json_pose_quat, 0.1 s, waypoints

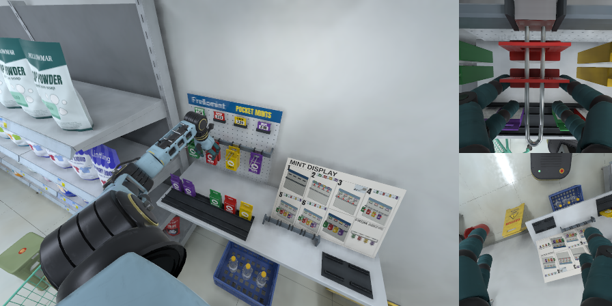R 375 -169 592, 0 0 -100, 0 100 0, 112, tips 19 -66 131, 19 66 131, -19 66 131, -19 -66 131. L 487 576 230, 29 11 -95, 35 -94 0, 52, tips 19 33 132, 19 -35 131, -19 -29 131, -19 30 131. Base. Head 45 40. Camera 113 62 762, 54 54 -64, 71 -71 0
{"right": {"position": [0.375, -0.169, 0.592], "rotation": [0.000, -0.001, -1.000, 0.000], "gripper": 0.112, "thumb": [0.019, -0.066, 0.131], "index": [0.019, 0.066, 0.131], "middle": [-0.019, 0.066, 0.131], "ring": [-0.019, -0.066, 0.131]}, "left": {"position": [0.487, 0.576, 0.230], "rotation": [0.029, -0.972, -0.173, -0.154], "gripper": 0.052, "thumb": [0.019, 0.033, 0.132], "index": [0.019, -0.035, 0.131], "middle": [-0.019, -0.029, 0.131], "ring": [-0.019, 0.030, 0.131]}, "base": [0.000, 0.000, 0.000], "head": [0.786, 0.697]}

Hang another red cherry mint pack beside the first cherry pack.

{"right": {"rotation": [-0.001, -0.001, -1.000, -0.001]}, "left": {"position": [0.487, 0.576, 0.231], "rotation": [0.029, -0.971, -0.173, -0.163], "gripper": 0.038, "thumb": [0.019, 0.029, 0.131], "index": [0.019, -0.031, 0.131], "ring": [-0.019, 0.029, 0.131]}, "base": [0.000, -0.001, 0.000], "head": [0.784, 0.697]}
